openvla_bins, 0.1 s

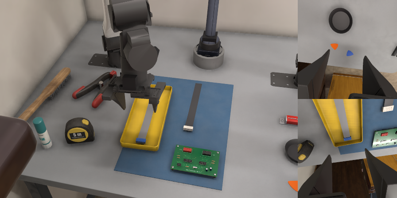R -22 18 825, 1 90 43, 98 8 -18, 75. L 381 78 701, 5 74 67, 96 16 -25, 75. Camera 675, -5 -74 -67

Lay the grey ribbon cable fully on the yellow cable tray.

128 128 128 128 128 128 254 128 128 128 128 128 128 255
